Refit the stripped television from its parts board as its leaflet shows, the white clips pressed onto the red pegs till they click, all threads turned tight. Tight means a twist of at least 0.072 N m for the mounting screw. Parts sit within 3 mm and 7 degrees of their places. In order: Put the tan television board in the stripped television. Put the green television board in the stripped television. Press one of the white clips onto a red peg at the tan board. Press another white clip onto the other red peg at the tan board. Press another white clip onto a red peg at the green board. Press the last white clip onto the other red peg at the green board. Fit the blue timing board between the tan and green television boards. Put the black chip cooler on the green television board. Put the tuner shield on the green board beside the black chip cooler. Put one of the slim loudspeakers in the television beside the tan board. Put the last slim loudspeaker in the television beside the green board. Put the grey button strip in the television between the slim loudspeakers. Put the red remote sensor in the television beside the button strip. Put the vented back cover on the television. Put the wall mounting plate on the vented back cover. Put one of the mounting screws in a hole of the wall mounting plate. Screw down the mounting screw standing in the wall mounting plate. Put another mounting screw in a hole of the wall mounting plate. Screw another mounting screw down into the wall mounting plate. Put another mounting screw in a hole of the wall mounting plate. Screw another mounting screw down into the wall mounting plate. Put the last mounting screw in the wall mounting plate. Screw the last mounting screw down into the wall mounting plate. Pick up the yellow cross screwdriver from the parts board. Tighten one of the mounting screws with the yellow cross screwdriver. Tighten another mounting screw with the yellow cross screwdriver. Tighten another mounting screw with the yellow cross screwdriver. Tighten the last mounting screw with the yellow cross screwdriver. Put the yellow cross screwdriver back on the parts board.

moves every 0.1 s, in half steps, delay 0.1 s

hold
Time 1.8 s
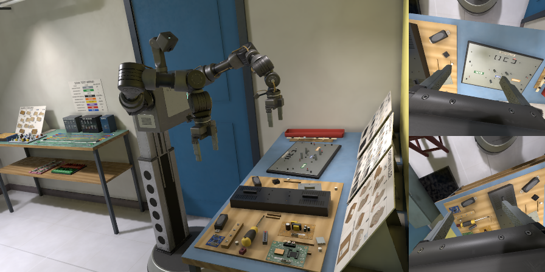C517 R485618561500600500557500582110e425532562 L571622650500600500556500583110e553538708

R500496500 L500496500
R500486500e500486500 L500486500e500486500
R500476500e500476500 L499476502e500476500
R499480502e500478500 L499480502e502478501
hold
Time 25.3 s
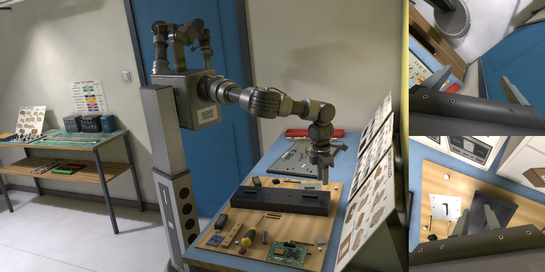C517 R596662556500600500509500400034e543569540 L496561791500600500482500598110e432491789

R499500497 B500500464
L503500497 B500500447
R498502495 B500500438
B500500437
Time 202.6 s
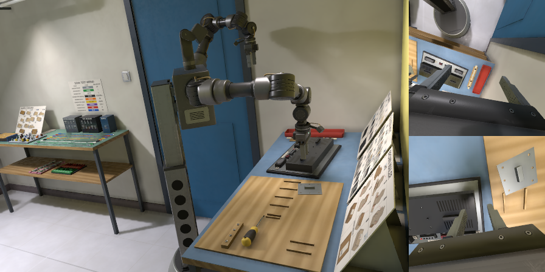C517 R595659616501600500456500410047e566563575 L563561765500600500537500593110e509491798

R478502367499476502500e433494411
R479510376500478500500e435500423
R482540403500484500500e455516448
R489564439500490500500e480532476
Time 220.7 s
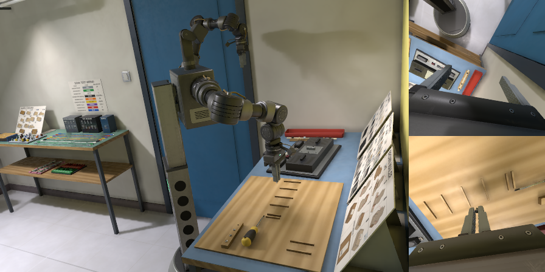C517 R554658568500600500449500414008e511567532 L551561778500600500524500597110e493491804

R567500609500414500500
R561498613500414500500e627510560
R552500618502414501500e626494573
R546500617502416501500e620476581
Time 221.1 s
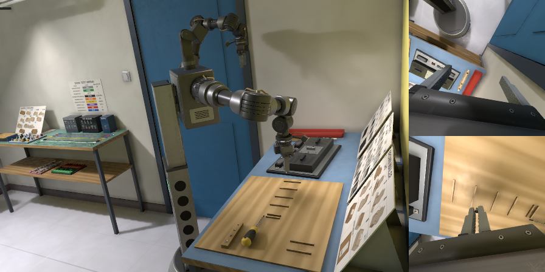C517 R568658589500600500509500400008e538571542 L551561778500600500524500597110e493491804

R536498620501416498500e616474595
R528496623501414498500e605482601
R530498624500412500500e597480609
R537500618500414500500e585478612
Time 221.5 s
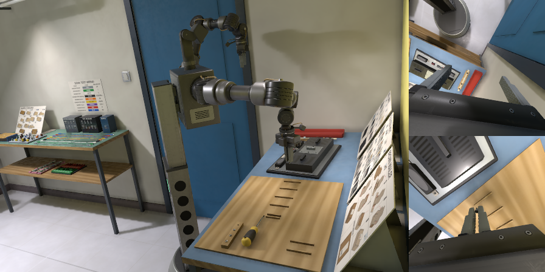C517 R576658614500600500565500424008e562566561 L551561778500600500524500597110e493491803

R547500614500416500500e572484613
R555500612502414501500e559492612
R563500612502414501500e550494612
R567498609501414498500e541492613
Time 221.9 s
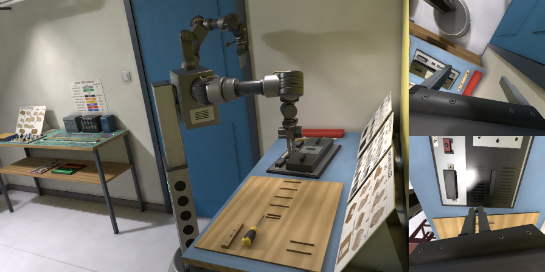C517 R586659638499600500597500475008e578563585 L551561778500600500524500597110e492492803

R568500605501414498500e533492612
R570500606501414498500e526488613
R573500605501414498500
R572502602501414498500
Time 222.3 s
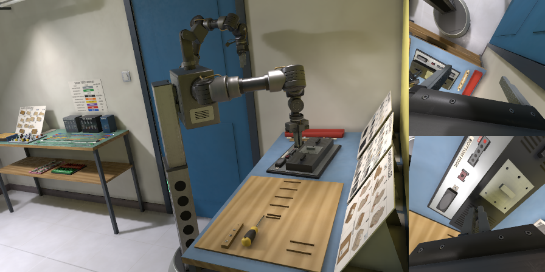C517 R600658660500600500593500536008e585561608 L551561778500600500524500597110e493491803

R562518589501426498500
R547532568501444498500
R526536537500468500500
R509526510500488500500
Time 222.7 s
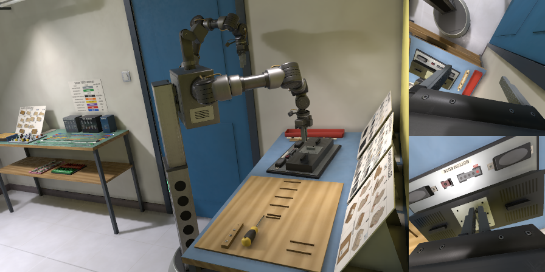C517 R613662679500600500563500578008e587563632 L551561778500600500524500597110e493491804

R502516496
R500506496
R499502497
hold
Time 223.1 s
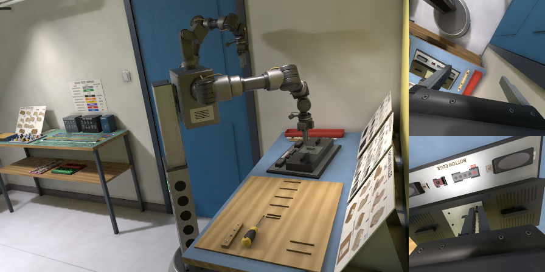C517 R615665680500600500558500581008e586565635 L551561778500600500524500597110e493491804

hold
hold
hold
R500502500502500501500
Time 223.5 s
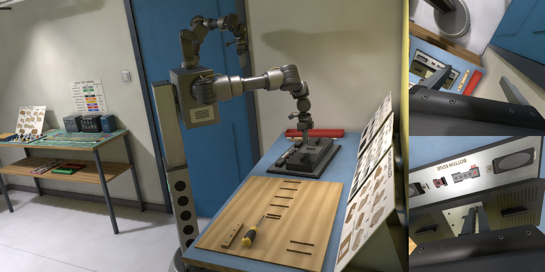C517 R614666680500600500558500581008e586565635 L551561778500600500524500597110e493491804

R499504502
R499504502
hold
hold
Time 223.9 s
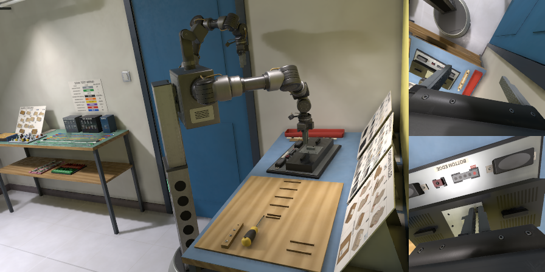C517 R614666680500600501558500581008e586566635 L551561778500600500524500597110e493491804

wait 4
R500502500
R499506497
R499508497
R501508498
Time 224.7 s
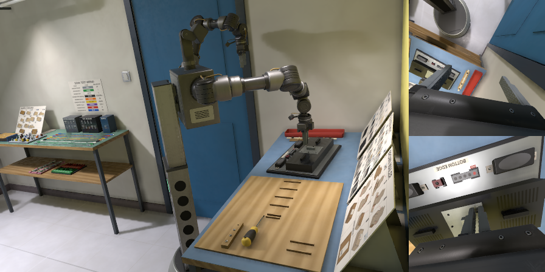C517 R614667680500600501558500581008e586566635 L551561778500600500524500597110e493491804

R500508500
R499508502
R500508500
R500508500
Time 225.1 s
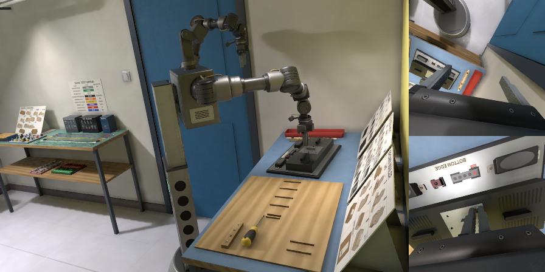C517 R614669680499600501558500581008e586568635 L551561778500600500524500597110e493491804

R500506500
hold
hold
hold
R501502498500524500500
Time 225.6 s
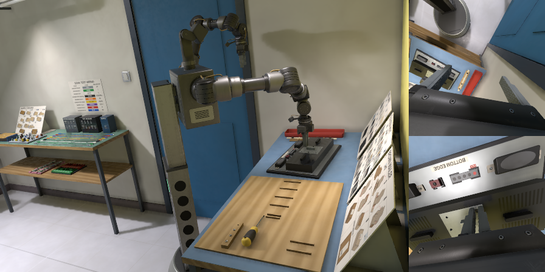C517 R614669680500600501558500581008e586568635 L551561778500600500524500597110e493491804

R501502498498552499500
R501502498498584499500
R501502498500608500500
R501502498500622500500
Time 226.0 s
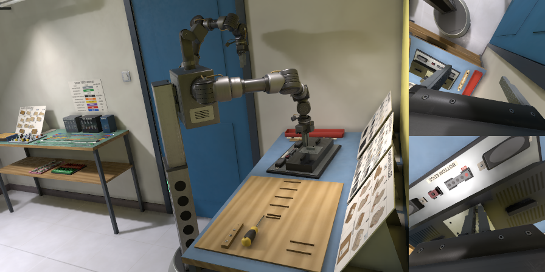C517 R614669680500600500581500558008e586570635 L551561778500600500524500597110e493491804

R501502498500622500500
R501502498500622500500
R499502497500624500500e500514496
R499502497500624500500e502502501
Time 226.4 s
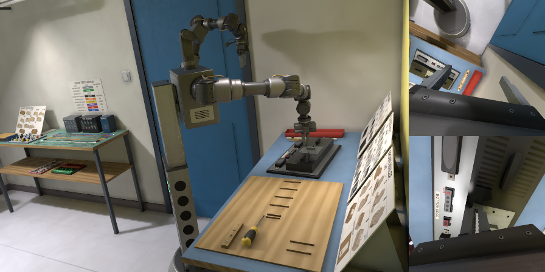C517 R614670680500600500597500476008e586576632 L551561778500600500524500597110e493491804

R499502497500622500500e502498501
R498502499500622500500e501502503
R498500499499622502500e497498501
R498500499499622502500e497500501
